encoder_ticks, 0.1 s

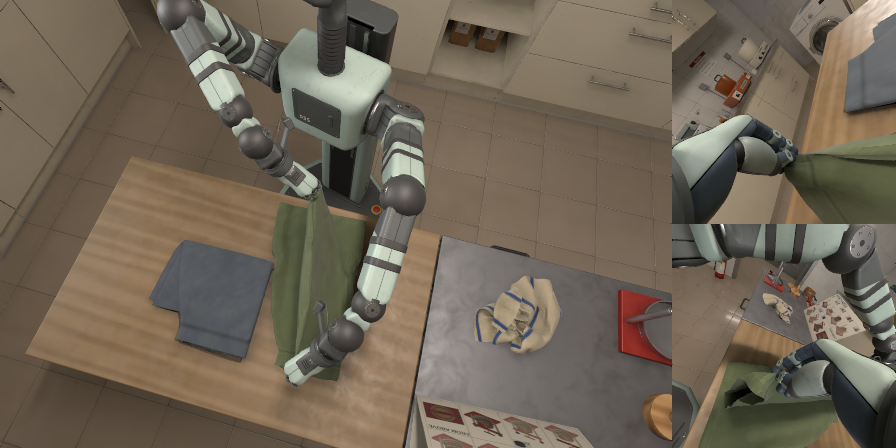R joints 150 12 53 112 -2 -34 -31, 325 99 261, -26 5 -97, 19 98 0, 0, tips 12 46 100, 20 50 107, 4 34 99, -11 39 102. L joints 123 20 4 57 -19 -30 -32, 702 276 167, 13 -6 -99, -88 45 -14, 0, tips 12 -40 102, 19 -44 106, 4 -42 105, -10 -38 102. Torso joints 663. Base. Camera 708 350 1142, -34 -16 -93, -48 88 3
3755,2179,2655,3318,2020,1663,1691,0,12,46,100,20,50,107,4,34,99,-11,39,102,3443,2279,2097,2696,1836,1711,1682,0,12,-40,102,19,-44,106,4,-42,105,-10,-38,102,663,0,0,2048

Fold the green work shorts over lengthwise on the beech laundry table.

3756,2179,2655,3318,2020,1662,1692,0,19,74,78,16,19,90,4,34,99,-11,39,102,3444,2296,2138,2702,1883,1705,1640,0,19,-75,76,15,-18,90,4,-30,97,-10,-38,102,663,0,0,2048
